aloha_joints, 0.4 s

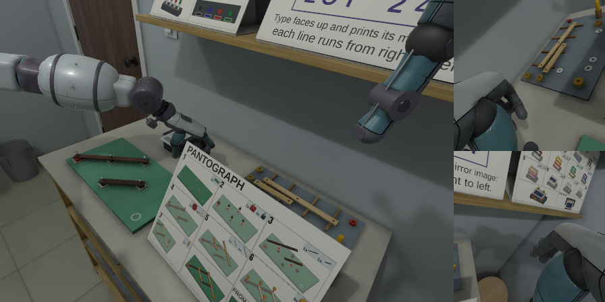R joints 149 38 -81 117 -92 115 -78, 590 -99 522, 0 -1 -100, 87 -50 0, 119, tips 21 -14 152, 30 130 154, 6 130 155. L joints 118 88 -102 114 78 -42 12, 635 472 100, 0 0 -100, -95 31 0, 24, tips 24 -28 133, 25 -91 136, 8 -54 93. Torso joints 435. Base. Camera 334 -136 609, 48 66 -58, 83 -56 6
[2.054, 1.531, -1.784, 1.982, 1.354, -0.739, 0.216, 0.20, 0.024, -0.028, 0.133, 0.025, -0.091, 0.136, 0.008, -0.054, 0.093, 2.597, 0.666, -1.418, 2.037, -1.600, 2.008, -1.362, 1.00, 0.021, -0.014, 0.152, 0.030, 0.130, 0.154, 0.006, 0.130, 0.155, 0.435, 0.000, 0.000, 0.000]

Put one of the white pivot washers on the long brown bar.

[2.013, 1.267, -1.781, 1.762, 1.738, -0.700, -0.362, 0.17, 0.024, -0.031, 0.133, 0.025, -0.085, 0.135, 0.008, -0.054, 0.093, 2.598, 0.667, -1.416, 2.036, -1.598, 2.008, -1.362, 1.00, 0.021, -0.014, 0.152, 0.030, 0.130, 0.154, 0.006, 0.130, 0.155, 0.434, 0.000, 0.000, 0.000]
